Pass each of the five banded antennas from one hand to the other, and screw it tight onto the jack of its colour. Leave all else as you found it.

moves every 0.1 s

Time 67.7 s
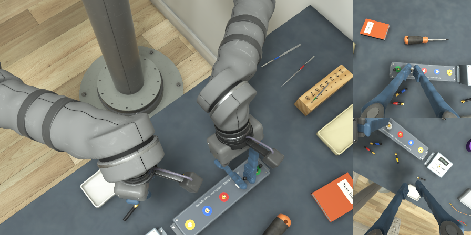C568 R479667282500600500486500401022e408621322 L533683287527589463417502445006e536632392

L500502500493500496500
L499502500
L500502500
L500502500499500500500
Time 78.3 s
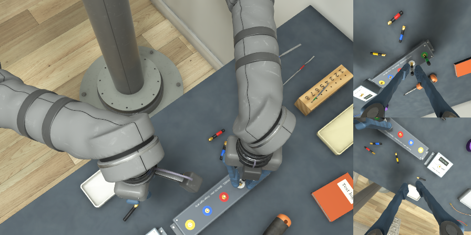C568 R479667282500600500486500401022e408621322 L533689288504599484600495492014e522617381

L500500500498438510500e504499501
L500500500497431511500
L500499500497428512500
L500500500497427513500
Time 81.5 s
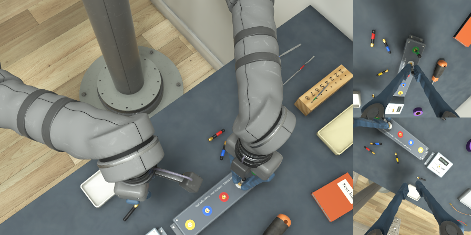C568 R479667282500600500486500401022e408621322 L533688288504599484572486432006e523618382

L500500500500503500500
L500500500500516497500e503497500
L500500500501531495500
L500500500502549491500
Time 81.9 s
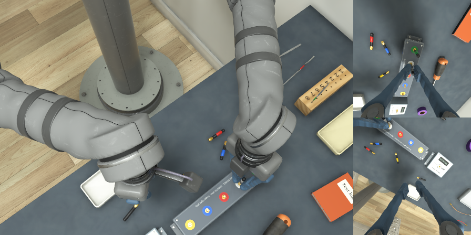C568 R479667282500600500486500401022e408621322 L532688288503599484563485424006e523617382

L500500500502561489500
L500500500502569488500
L500500500502572488500
L500500500503573488500
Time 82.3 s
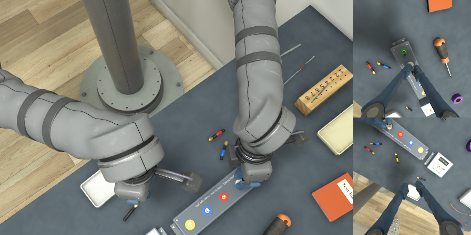C568 R479667282500600500486500401022e408621322 L533688288503599483499483401006e523617382

L500500500503573487500
L500500500503573487500
L500500500502573487500
L500500500503573488500
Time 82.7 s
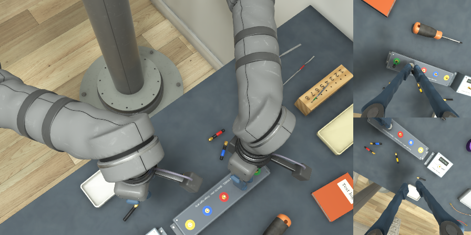C568 R479667282500600500486500401022e408621322 L533688288504599484429491431006e523618382

L500500500503574488500
L500500500503574487500e500496499
L500500500503574487500
L500500500502573487500
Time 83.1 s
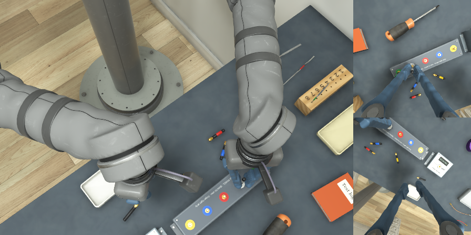C568 R479667282500600500486500401022e408621322 L533689288504599484400504502006e523617382

L500500500503573487500
L500500500503573487500
L500500500503574487500
L500500500503574487500
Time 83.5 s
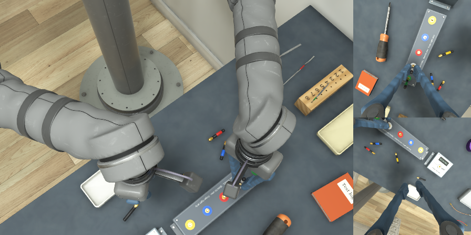C568 R479667282500600500486500401022e408621322 L533689288504599484431514571007e523617382

L500500500502574487500
L500500499502574487500
L500500499502573488500
L500500500503573488500
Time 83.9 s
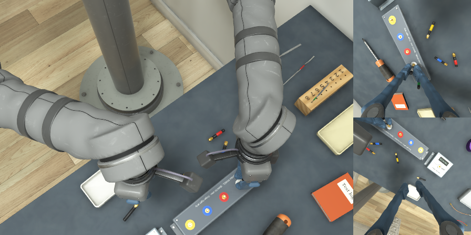C568 R479667282500600500486500401022e408621322 L533689288504599484504516599007e523617382

L500500500503573487500
L500500500502574487500e503498501
L500500500502574487500
L500500500502574488500
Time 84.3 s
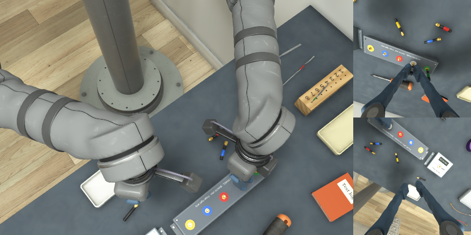C568 R479667282500600500486500401022e408621322 L533689288504599484567509574006e523617382

L500500500503572488500
L500499500503567489500
L500499500502558490510
L500499500501540493508
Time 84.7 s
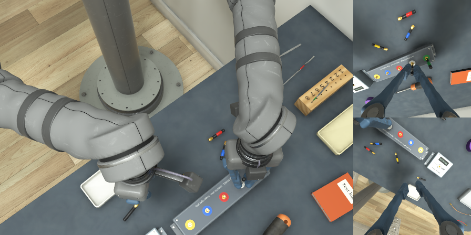C568 R479667282500600500486500401022e408621322 L533689288503599484600497500006e523617382

L500499500501523496500
hold
hold
hold
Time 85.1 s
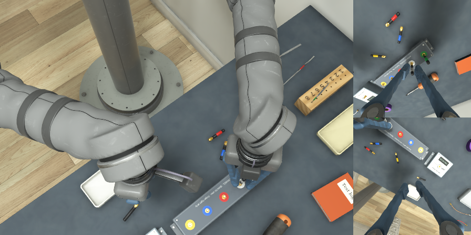C568 R479667282500600500486500401022e408621322 L533688288503599484598493480014e523617382

hold
hold
L500500500499485502500
L500500500498468505500
L500501500498450508500
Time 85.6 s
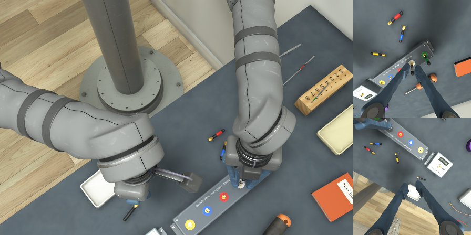C568 R479667282500600500486500401022e408621322 L533688288504599483600495492014e523617382

L500501500498438511500
L500501500498431512500
L500500500497428512500e502498500
L500500500497427512500
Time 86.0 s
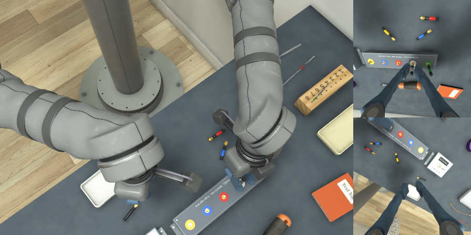C568 R479667282500600500486500401022e408621322 L532688288503599484582506556014e522617381

L500500500497427512500
L500500500497427513500
L500500500497427513500
L500500501497426513500
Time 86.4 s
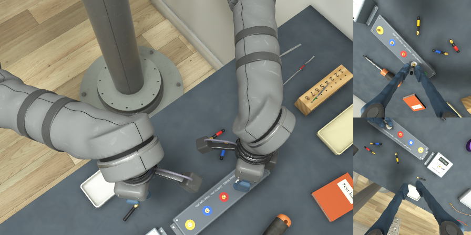C568 R479667282500600500486500401022e408621322 L532688288504599483518516597014e523617382

L500500501498426513500
L500500500498426513500
L500500500498427513500
L500500500497427512500e500497499
